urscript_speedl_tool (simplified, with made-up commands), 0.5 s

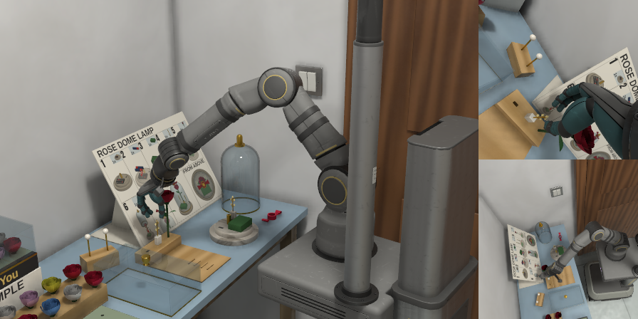R -236 747 1596, 17 98 14, -86 7 51, 28, tips 13 19 104, 20 60 105, 5 60 105. Base. Camera 867, -1 35 94, 100 2 0

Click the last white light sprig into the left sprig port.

speedl(in_tool([0.001, 0.000, 0.019, 0.00, 0.00, 0.00]), a=5)
rq_move(176)
set_thumb([0.001, 0.009, -0.001])
set_index([0.000, -0.005, -0.001])
set_middle([0.000, -0.003, -0.001])
set_base([0.000, 0.000, 0.000])
